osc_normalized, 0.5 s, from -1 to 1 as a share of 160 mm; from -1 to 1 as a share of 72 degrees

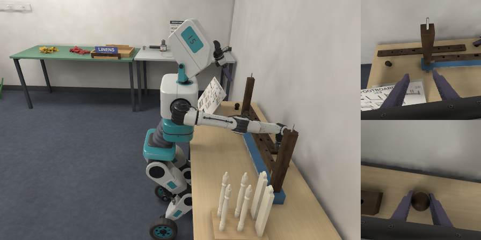R 714 -153 21, 34 -1 -94, -1 -100 0, 44. L 399 323 398, 50 5 -86, 9 -100 0, 65. Base. Camera 36 -1308 958, 1 87 -49, 100 0 3

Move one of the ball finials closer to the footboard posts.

[-0.018, 0.002, 0.293, 0.000, 0.000, 0.000, 0.47, 0.000, 0.000, 0.000, 0.000, 0.000, 0.000, -0.01, 0.000, 0.000, 0.000]
